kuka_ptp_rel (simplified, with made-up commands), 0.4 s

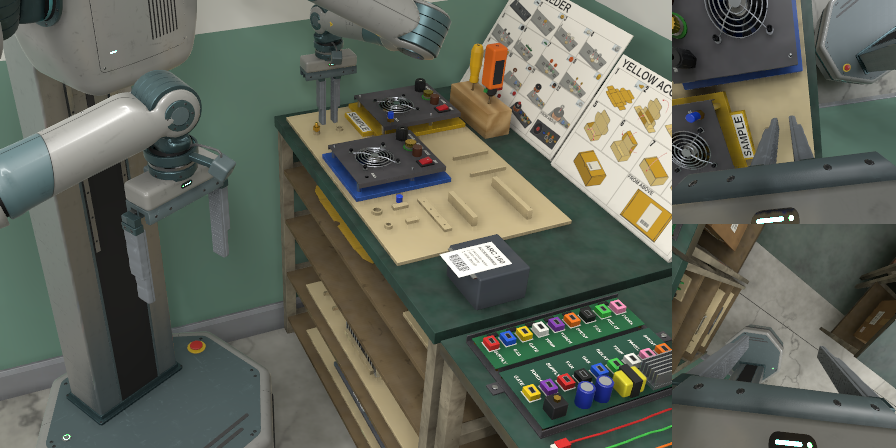R joints 66 49 -69 129 -100 102 -104, 467 -231 300, 0 0 -100, 0 -100 0, 128. L joints 58 36 139 118 -53 -80 -17, 30 598 68, 0 0 -100, -47 -88 0, 20. Torso joints 841. Base. Camera 1230 -819 1027, -52 63 -57, 77 64 1

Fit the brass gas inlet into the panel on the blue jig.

R: PTP_REL {A1 0.00, A2 -0.03, A3 -0.01, A4 -0.10, A5 -0.01, A6 -0.01, A7 -0.07}
L: PTP_REL {A1 -3.21, A2 2.03, A3 2.22, A4 -1.01, A5 0.44, A6 -1.15, A7 -1.95}
